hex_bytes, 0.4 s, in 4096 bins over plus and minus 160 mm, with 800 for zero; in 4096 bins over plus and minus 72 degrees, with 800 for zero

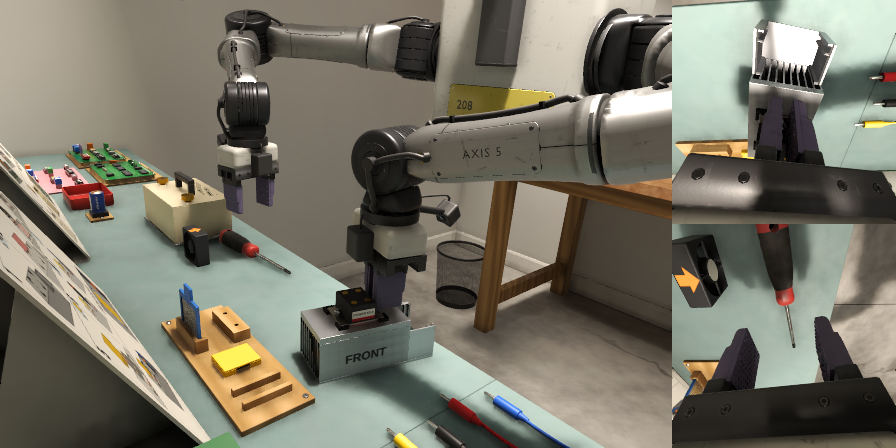R -149 258 832, 0 100 0, 68 0 73, 56. L 68 284 536, 0 100 0, 39 0 -92, 8. Camera 368, 1 34 94, 100 -3 0

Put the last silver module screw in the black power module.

8008008008008008006677F9803814800800800C17
